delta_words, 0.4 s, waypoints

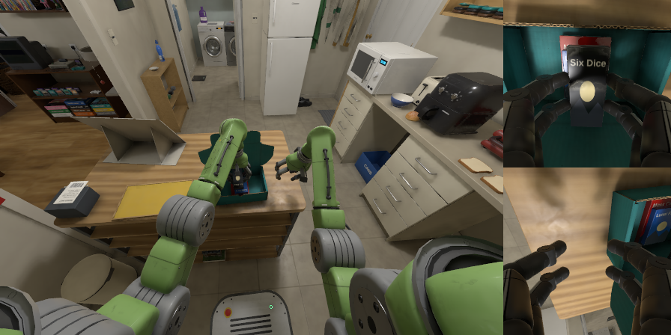R 149 563 463, -26 94 22, -96 -24 -10, 46, tips 19 -31 146, 18 31 147, -18 31 147, -18 -31 147. L -61 585 464, 0 100 2, -99 0 -12, 39, tips 18 28 146, 18 -28 147, -18 -28 146, -18 28 146. Base. Head -6 48. Camera 1546, 0 75 67, 100 0 0

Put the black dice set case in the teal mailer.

R down 1 away 1 tipaway 0 close 1i500500500m500499500r500500500 L right 5 down 37 away 6 tipnear 1 close 15t500485495i500520493m500519494r500481495 B500500500 E499500
